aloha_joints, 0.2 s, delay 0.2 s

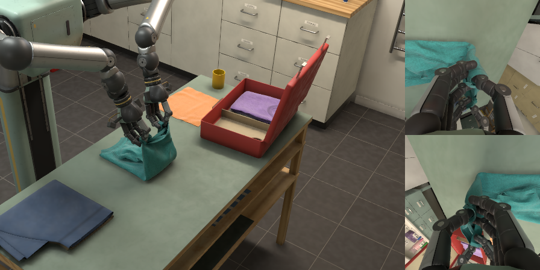R joints 110 24 -114 106 -58 -9 -10, 596 -53 158, 40 15 -91, -92 2 -40, 0, tips 0 -5 142, 23 2 143, 0 12 147, -23 3 144. L joints 111 25 -115 108 -57 -9 -9, 592 60 161, 40 -15 -90, 92 4 40, 0, tips 0 4 142, 23 -1 143, 0 -14 148, -23 0 143. Torso joints 716. Base. Camera 1541 -1130 1190, -45 68 -58, 82 57 5
[1.941, 0.441, -2.011, 1.880, -0.993, -0.153, -0.150, 0.00, 0.000, 0.004, 0.142, 0.023, -0.001, 0.143, 0.000, -0.014, 0.148, -0.023, 0.000, 0.143, 1.919, 0.421, -1.992, 1.850, -1.006, -0.153, -0.167, 0.00, 0.000, -0.005, 0.142, 0.023, 0.002, 0.143, 0.000, 0.012, 0.147, -0.023, 0.003, 0.144, 0.716, 0.000, 0.000, 0.000]

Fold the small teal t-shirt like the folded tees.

[1.924, 0.424, -2.013, 1.783, -0.975, -0.121, -0.217, 0.00, 0.000, -0.005, 0.137, 0.023, -0.001, 0.143, 0.000, 0.000, 0.143, -0.023, 0.001, 0.143, 1.901, 0.397, -1.994, 1.750, -0.989, -0.122, -0.230, 0.00, 0.000, 0.005, 0.137, 0.023, 0.002, 0.143, 0.000, 0.000, 0.143, -0.023, 0.001, 0.143, 0.716, -0.025, 0.000, -0.002]
